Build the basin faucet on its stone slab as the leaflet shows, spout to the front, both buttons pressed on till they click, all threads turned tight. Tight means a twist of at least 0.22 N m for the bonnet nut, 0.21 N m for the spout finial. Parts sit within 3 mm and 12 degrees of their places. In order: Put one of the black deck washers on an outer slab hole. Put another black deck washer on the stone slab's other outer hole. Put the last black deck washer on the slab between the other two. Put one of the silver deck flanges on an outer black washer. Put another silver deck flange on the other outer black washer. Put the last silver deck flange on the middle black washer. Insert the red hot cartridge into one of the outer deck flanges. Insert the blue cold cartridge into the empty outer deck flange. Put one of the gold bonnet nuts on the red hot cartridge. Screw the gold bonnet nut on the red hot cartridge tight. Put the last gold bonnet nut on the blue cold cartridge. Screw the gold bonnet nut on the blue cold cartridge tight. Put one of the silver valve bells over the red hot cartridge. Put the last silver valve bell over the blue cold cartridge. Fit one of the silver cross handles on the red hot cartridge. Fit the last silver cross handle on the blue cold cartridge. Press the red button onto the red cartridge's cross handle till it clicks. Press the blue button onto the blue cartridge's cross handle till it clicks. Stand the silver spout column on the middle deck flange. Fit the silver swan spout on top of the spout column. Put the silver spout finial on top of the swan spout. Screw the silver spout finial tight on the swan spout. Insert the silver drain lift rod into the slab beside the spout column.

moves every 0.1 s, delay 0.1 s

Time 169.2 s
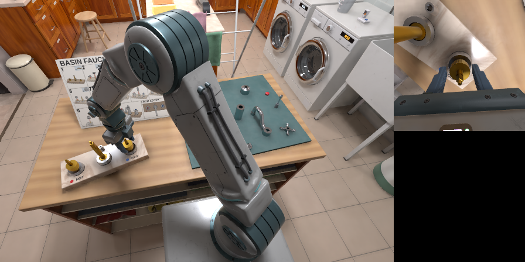C553 R435653346500600500520500598049e492535314

R500499500500445500500
R501500500500445500500
R500500500500445500500
R500500500500445500500
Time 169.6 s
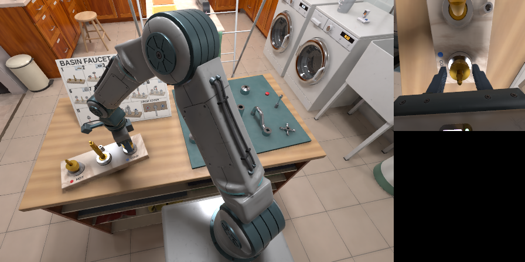C553 R435652346500600500442501582049e496536321

R500500500500445500500
R501500500500445500500
R500500500500445500500
R501500500500447500500
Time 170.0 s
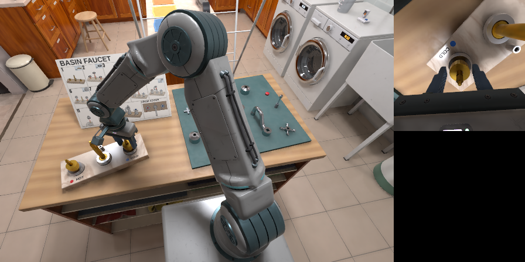C553 R435653346501600499401501514049e501539327

R500500500500458500500
R500500500500471500460
R500500500500484501460
R501500500500493500462
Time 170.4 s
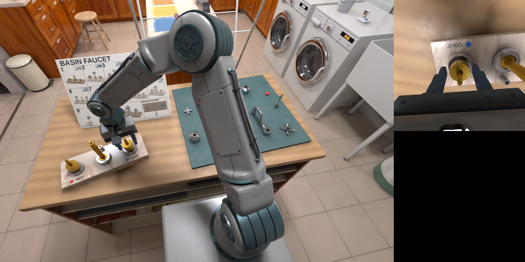C553 R434652346501600499412500453039e504542333

hold
hold
hold
hold
R501500500500523500500
